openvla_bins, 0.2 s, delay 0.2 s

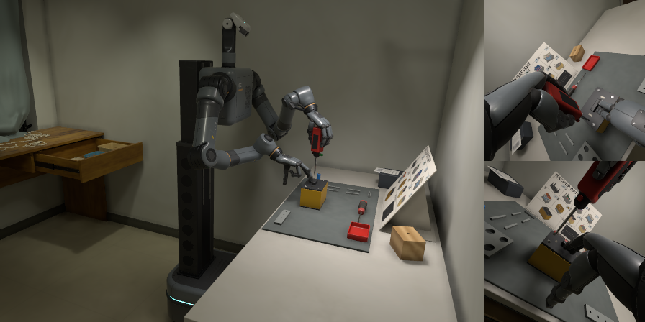R 245 86 1579, 25 95 16, 89 -16 -44, 96, tips 17 -13 122, 29 106 123, 6 107 125, -13 40 66. L 329 -80 1554, -3 96 28, -70 -22 68, 36, tips 17 -21 123, 26 -73 125, 6 -73 125, -14 -67 121. Base. Camera 613, 3 -96 -28

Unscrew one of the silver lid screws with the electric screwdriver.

128 130 129 128 128 128 255 128 128 128 128 128 128 128 128 128 128 128 128 128 128 128 128 128 128 55 128 128 128 128 128 128 128 128 128 128 128 128 128 128 128
